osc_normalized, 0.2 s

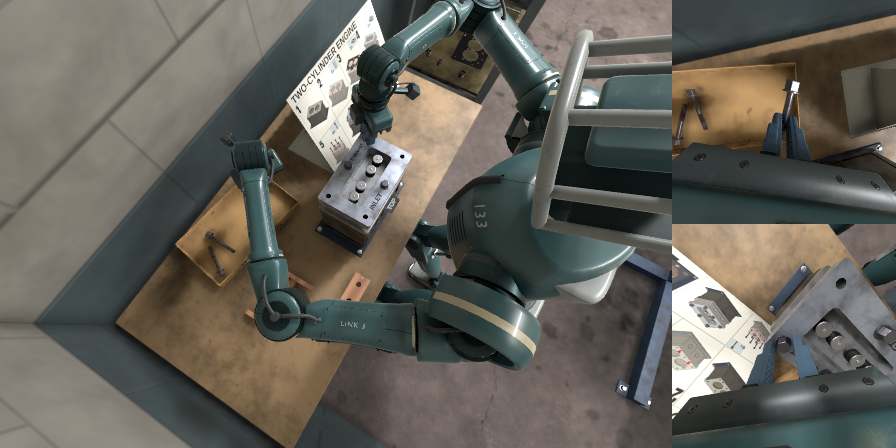R 404 -90 223, 0 0 -100, -81 58 0, 26. L 594 122 150, 26 -14 -96, -44 -90 1, 8. Base. Camera 230 339 898, 17 -27 -95, -86 -52 -1

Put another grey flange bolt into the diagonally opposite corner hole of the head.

[0.004, 0.000, 0.000, 0.000, 0.007, -0.179, 0.97, 0.000, 0.000, 0.000, 0.000, 0.000, 0.000, 0.99, 0.000, 0.000, 0.000]
